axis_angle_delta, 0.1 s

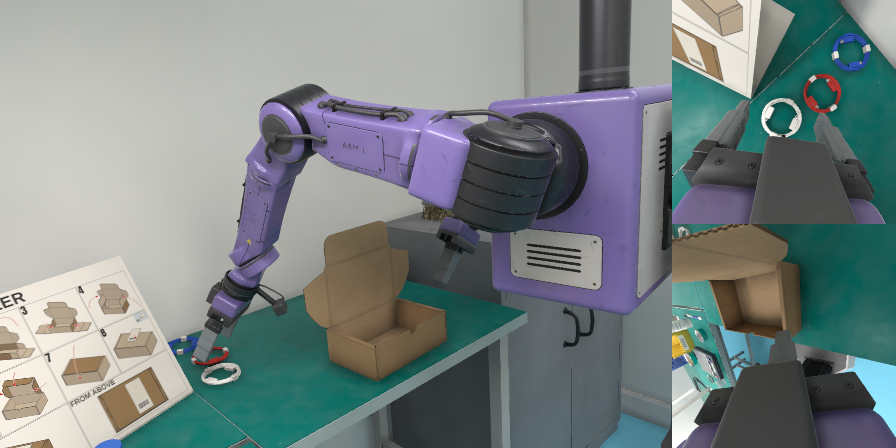R 427 -152 131, 16 51 -84, 5 -86 -51, 0. L 678 275 79, 45 27 -85, 52 -85 1, 94. Base. Camera -207 752 504, 71 -67 -21, -70 -71 -9

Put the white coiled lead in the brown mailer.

right position: 0.0 0.0 0.0
left position: 0.1 -0.3 -1.8; rotation: -0.14 0.49 -0.86 9.9
base: 0.0 0.0 0.0
